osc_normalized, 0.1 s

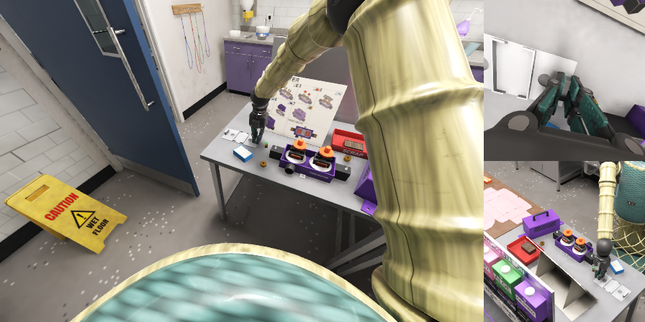R 804 59 828, -1 0 -100, -25 -97 0, 11. Base. Camera 129 15 1363, 68 13 -73, 18 -98 0

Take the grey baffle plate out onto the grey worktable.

[0.000, 0.000, 0.000, 0.000, 0.000, 0.000, 0.37, 0.000, 0.000, 0.000]
